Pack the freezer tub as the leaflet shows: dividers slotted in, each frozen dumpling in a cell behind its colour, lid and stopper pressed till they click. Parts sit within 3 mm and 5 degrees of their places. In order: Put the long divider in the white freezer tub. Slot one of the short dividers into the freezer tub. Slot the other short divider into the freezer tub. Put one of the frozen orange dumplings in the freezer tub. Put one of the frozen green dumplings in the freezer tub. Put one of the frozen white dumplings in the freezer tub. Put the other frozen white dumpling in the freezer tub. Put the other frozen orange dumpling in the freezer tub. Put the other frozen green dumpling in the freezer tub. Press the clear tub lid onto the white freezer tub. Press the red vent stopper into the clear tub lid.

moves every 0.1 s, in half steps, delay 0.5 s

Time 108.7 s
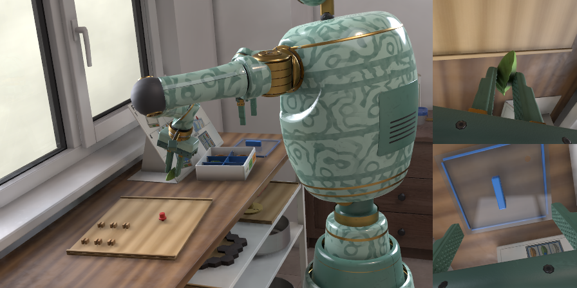C518 R517658799500600500461500408110e588599788 L459661691475594523420467550021e453583614

L596498605473570500500
L594498597470566497500
L587500587472560492500
L571510569476550490500
L552520549483538493500
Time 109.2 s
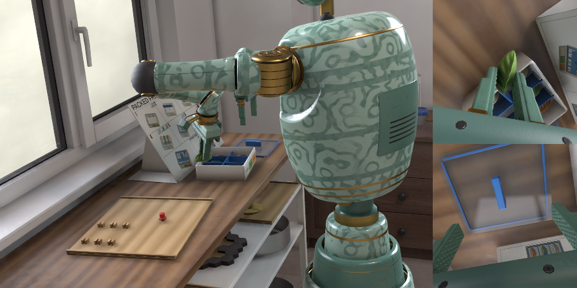C518 R517658799500600500461500408110e588599788 L482661722487597522473475593021e452579655

L530526529491522497500
L514526511
L502516501500502500500
hold
L498500501502500499500
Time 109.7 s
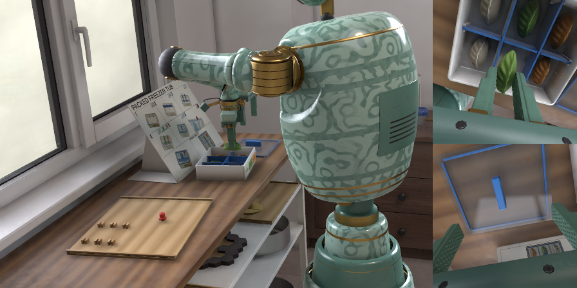C518 R517658799500600500461500408110e589600788 L503663743499600501522499598021e468579685

hold
hold
hold
L499508498
L499520498
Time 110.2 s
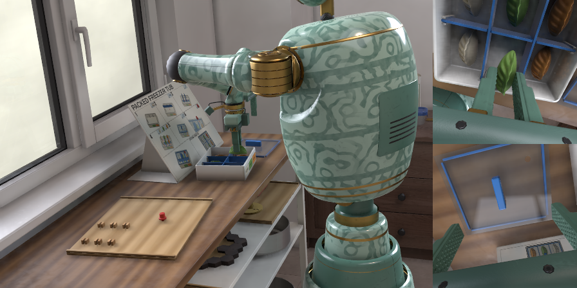C518 R517658799500600500461500408110e589600788 L504667744500600500526500597021e470582688

L499532498
L499538498
L499542498
L499542498
L500534500500500500500
L500526500
